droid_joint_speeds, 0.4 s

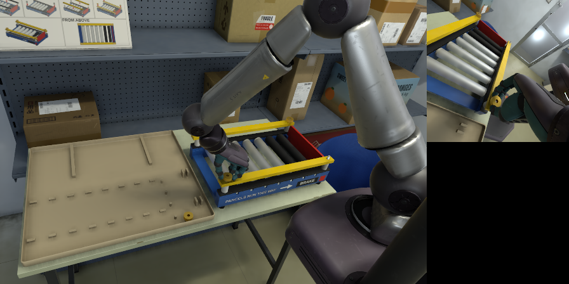R joints -39 40 6 104 151 -68 -22, 382 184 130, 1 0 -100, -8 -100 0, 19, tips 16 28 124, 24 61 126, 6 63 125, -10 43 56, -22 42 51. Torso joints 669. Base. Camera -156 539 710, 71 -38 -59, -39 -91 13

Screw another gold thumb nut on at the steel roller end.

[0.91, 0.24, 0.83, -0.25, 0.18, -0.30, 1.16, 0.96, 0.000, 0.000, 0.000, 0.000, -0.002, -0.002, 0.000, 0.000, 0.000, 0.000, 0.000, 0.000, 0.000, 0.000, 0.000, 0.000, 0.000, 0.000, 0.000]
